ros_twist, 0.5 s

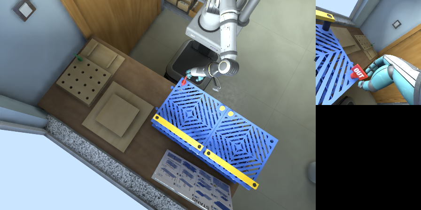R 498 125 320, 1 -1 -100, 26 -96 2, 26, tips 13 20 105, 14 60 104, 3 57 105. Base. Camera 883 180 1264, -18 -13 -98, -57 83 -1

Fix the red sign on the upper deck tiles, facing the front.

twist: {linear: {x: 0.018, y: -0.047, z: -0.040}, angular: {x: 0.02, y: 0.01, z: -0.15}}
gripper: {position: 0.026}
thumb: {thumb_x: 0.000, thumb_y: 0.000, thumb_z: 0.000}
index: {index_x: 0.000, index_y: 0.000, index_z: 0.000}
middle: {middle_x: 0.000, middle_y: 0.000, middle_z: 0.000}
cmd_vel: {linear: {x: 0.000, y: 0.000}, angular: {z: 0.000}}
